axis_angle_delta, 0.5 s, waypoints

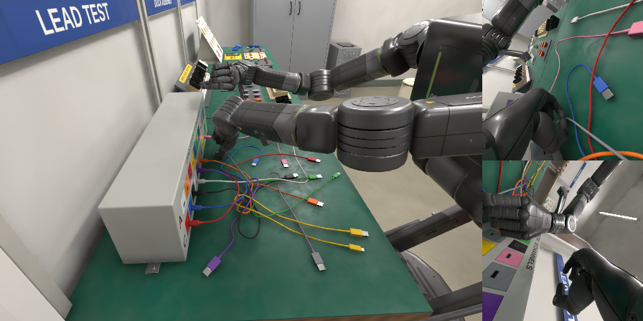R 658 -193 207, 90 44 2, -43 87 23, 10, tips 17 29 107, 17 65 108, 6 44 74, -10 40 66, -21 40 60. L 613 -140 8, 39 -10 -91, 25 97 0, 0, tips 17 -37 107, 19 -50 108, 6 -45 63, -10 -43 57, -22 -42 52. Base. Camera 569 512 431, -2 -83 -56, -100 4 -2

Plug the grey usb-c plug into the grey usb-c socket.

right position: 0.0 0.0 0.0; gripper: 1.1; thumb: 0.0 0.0 0.0; index: 0.0 0.0 0.0; middle: 0.0 0.0 0.0; ring: 0.0 0.0 -0.1; little: 0.0 0.0 0.0
left position: -0.3 -0.9 -1.1; rotation: 0.39 -0.83 0.40 0.1; gripper: 0.1; thumb: 0.1 -0.5 -0.3; index: 0.1 0.5 -0.3; middle: 0.0 0.0 0.2; ring: 0.0 0.0 0.0; little: 0.1 0.1 0.1
base: 0.0 0.0 0.0
